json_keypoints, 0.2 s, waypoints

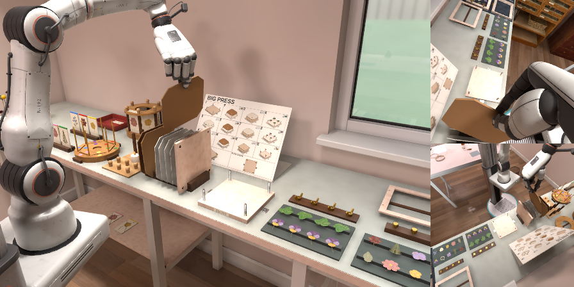R 543 -232 402, 28 12 -95, -57 -78 -26, 0, tips 21 55 176, 23 75 178, 9 63 89, -14 60 80, -31 60 73. Base. Camera -538 -651 664, 88 25 -39, 27 -96 -2
{"arm": {"points": [509.8, -246.8, 516.4, 548.6, -224.3, 404.6, 537.2, -239.9, 399.3], "thumb": [21.1, 55.4, 176.0], "index": [23.3, 75.2, 178.3], "middle": [8.9, 63.3, 89.5], "ring": [-14.0, 59.7, 80.2], "little": [-31.2, 59.6, 72.7]}, "base": [0.0, 0.0, 0.000]}

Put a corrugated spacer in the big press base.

{"arm": {"points": [457.4, -310.8, 496.0, 515.7, -289.3, 392.8, 502.8, -302.3, 384.8], "thumb": [22.5, 66.7, 172.3], "index": [25.0, 64.2, 174.1], "middle": [8.9, 63.7, 88.9], "ring": [-15.0, 61.6, 79.3], "little": [-30.4, 59.2, 72.9]}, "base": [0.0, 0.1, 0.000]}
